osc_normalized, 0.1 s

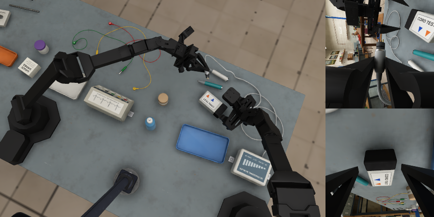R 415 -237 59, 15 46 -87, -95 30 0, 66. L 491 -98 178, 7 -94 -35, -1 35 -94, 14. Camera 45 -130 1106, 25 12 -96, 43 -90 0

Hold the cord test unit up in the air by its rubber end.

[0.002, 0.018, -0.049, 0.000, 0.000, 0.000, -0.99, 0.000, 0.000, 0.000, 0.000, 0.000, 0.000, 0.87]
